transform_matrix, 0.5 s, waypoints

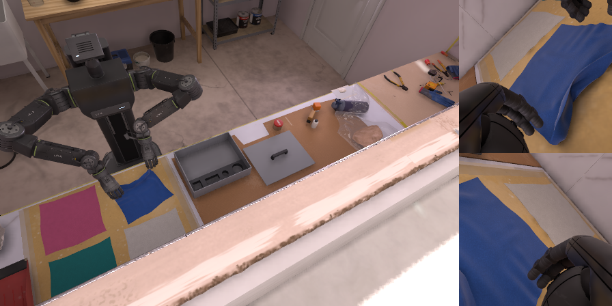R 543 -95 61, -1 4 -100, 95 32 0, 36, tips 13 15 105, 18 64 105, 3 63 105, -10 64 102, -23 66 92. L 451 77 56, 0 -3 -100, -100 9 0, 34, tips 13 -16 104, 18 -62 105, 3 -63 105, -11 -64 102, -23 -65 92. Base. Camera 1249 38 1248, -47 31 -83, 45 89 7
right matrix: -0.318 0.948 -0.015 0.543 0.947 0.318 0.037 -0.095 0.040 -0.002 -0.999 0.061; gripper: 0.036; thumb: 0.013 0.015 0.105; index: 0.018 0.064 0.105; middle: 0.003 0.063 0.105; ring: -0.010 0.064 0.102; little: -0.023 0.066 0.092
left matrix: -0.092 -0.996 0.000 0.451 -0.995 0.092 -0.034 0.077 0.034 -0.003 -0.999 0.056; gripper: 0.034; thumb: 0.013 -0.016 0.104; index: 0.018 -0.062 0.105; middle: 0.003 -0.063 0.105; ring: -0.011 -0.064 0.102; little: -0.023 -0.065 0.092
base: 0.000 0.000 0.000

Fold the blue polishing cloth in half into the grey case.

right matrix: -0.138 0.990 -0.014 0.501 0.990 0.138 0.038 -0.111 0.040 -0.009 -0.999 0.061; index: 0.018 0.063 0.105; middle: 0.003 0.064 0.105; little: -0.023 0.065 0.092
left matrix: -0.006 -1.000 0.000 0.461 -0.999 0.006 -0.034 0.069 0.034 -0.001 -0.999 0.066; gripper: 0.036; thumb: 0.013 -0.015 0.104; index: 0.018 -0.063 0.105; ring: -0.011 -0.063 0.102; little: -0.023 -0.066 0.092
